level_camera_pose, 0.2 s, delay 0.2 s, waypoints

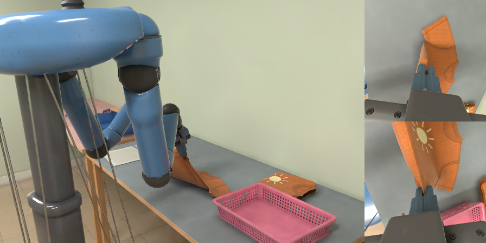R -29 537 1490, 18 92 35, 83 -34 45, 4. L -185 536 1725, 23 94 24, 82 -32 47, 4. Base. Camera 759, -2 25 97, 100 6 0
R493634623518592535583466545004 L454634681523594524582468547004 B500500500

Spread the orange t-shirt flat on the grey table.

R491620619512585551590469530000 L460620681527592527585463539006
